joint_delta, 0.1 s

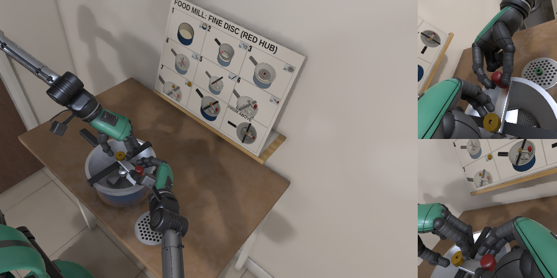R joints 38 73 -52 126 105 -16 34, 426 -71 151, -14 90 -42, 99 16 0, 16, tips 15 30 124, 24 61 125, 7 61 125, -10 41 65, -21 39 59. L joints 127 39 -121 123 82 -36 35, 423 2 153, -1 0 -100, -59 81 0, 32, tips 15 -23 124, 24 -70 125, 6 -70 125, -10 -40 66, -22 -39 60. Torso joints 237. Base. Camera 152 -478 804, 55 39 -74, 65 -75 10

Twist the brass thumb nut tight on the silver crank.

R499502502501505500497498t500501501i500501500m500499499r500500499l500500500 L481476538536340369822499t500500500i500500500m500500500r500500500l500500500 B500500500
